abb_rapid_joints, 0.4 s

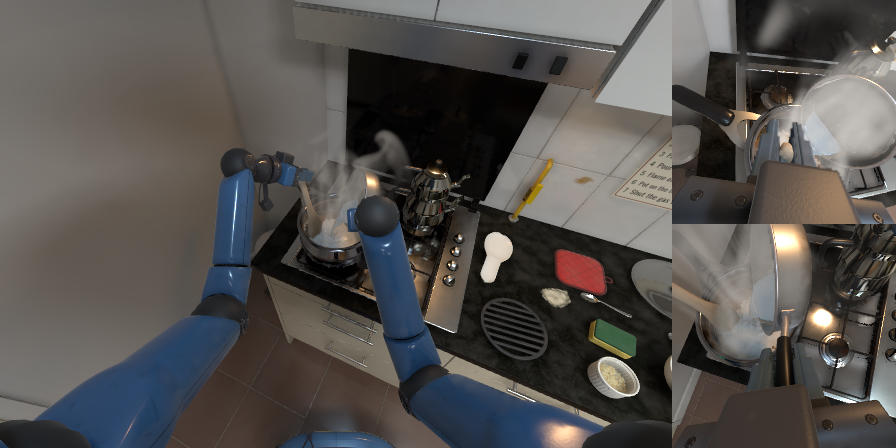R joints -21 18 117 -14 -99 13, 590 -73 345, 61 -1 -79, 2 -100 3, 23. L joints -1 35 83 35 -77 -30, 745 85 366, 57 -56 -60, -63 -77 12, 14. Torso joints 839. Base. Head 0 50. Camera 108 0 911, 64 0 -77, 0 -100 0
T_ROB_R: MoveAbsJ [-21.4,18.5,116.9,-13.8,-99.3,13.2], vmax, fine, tool0;
T_ROB_R: g_MoveTo 22.6;
T_ROB_L: MoveAbsJ [-0.5,35.5,83.3,35.0,-77.3,-30.1], vmax, fine, tool0;
T_ROB_L: g_MoveTo 13.7;
Set_torso [839.3];
Set_base [0.0,0.0,0.0];
Set_head [0.1,50.0];

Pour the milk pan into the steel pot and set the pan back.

T_ROB_R: MoveAbsJ [-29.6,17.7,114.5,-28.6,-95.1,4.1], vmax, fine, tool0;
T_ROB_R: g_MoveTo 0.5;
T_ROB_L: MoveAbsJ [-0.6,35.4,83.5,35.0,-77.4,-30.1], vmax, fine, tool0;
T_ROB_L: g_MoveTo 0.2;
Set_head [0.2,49.9];
